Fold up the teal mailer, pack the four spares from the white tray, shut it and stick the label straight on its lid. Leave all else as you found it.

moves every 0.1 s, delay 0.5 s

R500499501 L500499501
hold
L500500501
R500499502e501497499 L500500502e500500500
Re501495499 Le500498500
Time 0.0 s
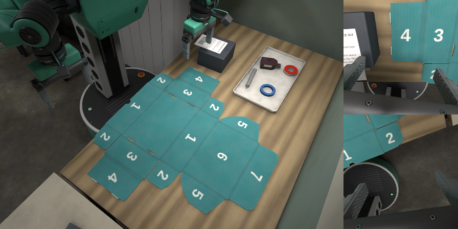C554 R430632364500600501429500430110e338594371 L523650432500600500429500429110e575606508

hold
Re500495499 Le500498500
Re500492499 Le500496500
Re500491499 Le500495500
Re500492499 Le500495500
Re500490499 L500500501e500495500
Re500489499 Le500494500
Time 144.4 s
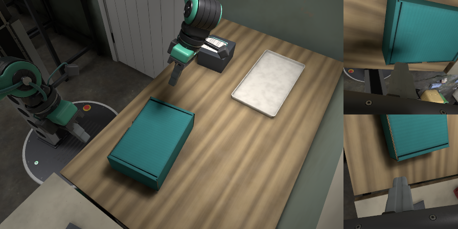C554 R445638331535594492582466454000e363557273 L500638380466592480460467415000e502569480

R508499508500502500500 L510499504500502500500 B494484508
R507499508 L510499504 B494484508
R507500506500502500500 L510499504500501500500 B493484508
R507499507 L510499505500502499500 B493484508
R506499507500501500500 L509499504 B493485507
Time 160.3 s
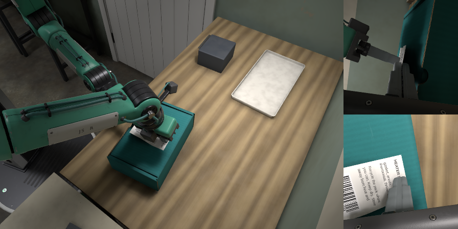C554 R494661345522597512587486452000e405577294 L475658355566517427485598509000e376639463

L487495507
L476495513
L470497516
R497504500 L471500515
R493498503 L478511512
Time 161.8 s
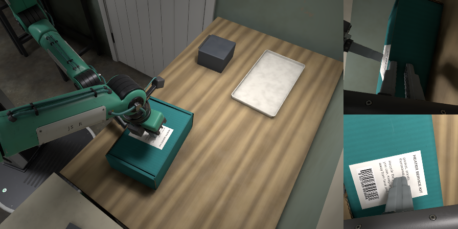C554 R485661349522597512587486452000e402577290 L464667360566516427485599508014e365639468

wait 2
R501498500e504496503
R506492497
R515491492
R519495490 L500499500
R517504491
R511509494
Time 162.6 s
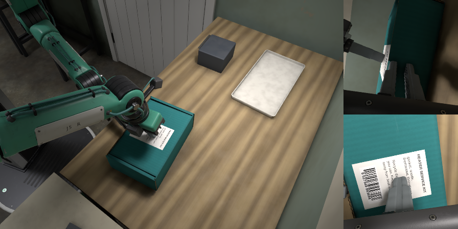C554 R485661349523597511587485452000e401578289 L465667360566516427485599508014e367639467

R497507501
R482504509
R474504513
R471505515e494501490
R471505515
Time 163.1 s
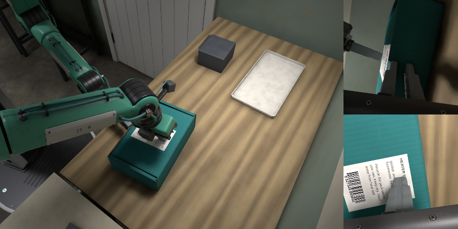C554 R493661345521597512587487452000e404577293 L466667360566516427485599508014e367639466

R471505515
R471505515
R471501514501500502521
R476484506
R483464494501500501540e494479479 L499497501500500500523
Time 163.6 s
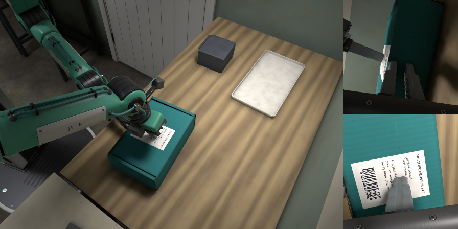C554 R485661349523597511586485452000e402577290 L466667360567516427485599508014e367639467

R483458479e488476471 L488486512
R477464469500499501518e480479466 L477474524500500500532
R474470463e474482464 L471468530
R474471462500500500500e472480465 L473468528
R474474461 L485481517
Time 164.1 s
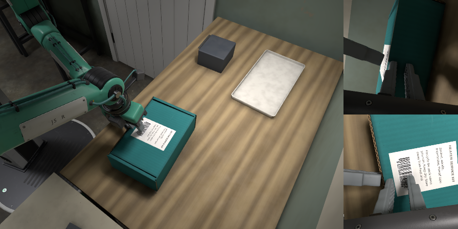C554 R473657354522597512586486452031e398577284 L466667360567516427485599508017e367639466

R477477464 L496494506
R486486478 L500499500
R495495492
hold
hold
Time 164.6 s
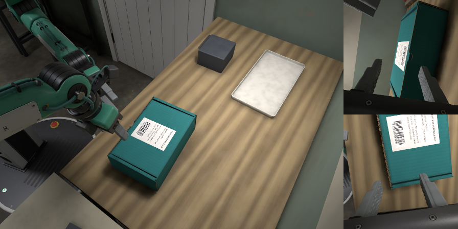C554 R461639336522597512587486452059e387565265 L454653372566517427485598508060e356636479

R499499502
hold
hold
L498500500
hold
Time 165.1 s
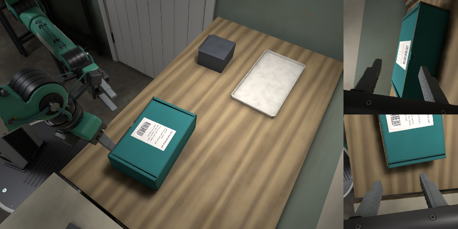C554 R456635327522597512587487452059e378561257 L454653372567516427485598508060e355636480

hold
hold
hold
hold
hold
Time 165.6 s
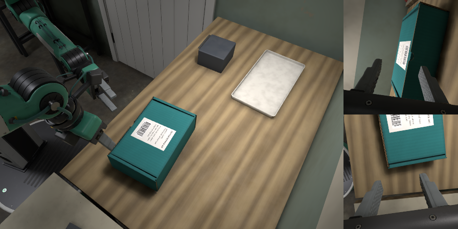C554 R456635327522597512587487452059e378561257 L454653372567516427485598508060e355636480

hold
hold
hold
hold
hold
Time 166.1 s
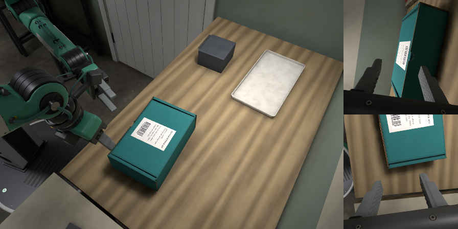C554 R456635327522597512587487452059e378561257 L454653372567516427485598508060e354636480

hold
hold
hold
hold
hold
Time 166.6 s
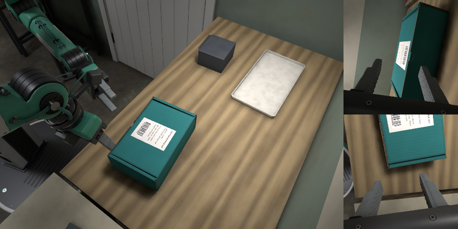C554 R456635327522597512587487452059e378561257 L454653372567516427485598508060e354636480

done
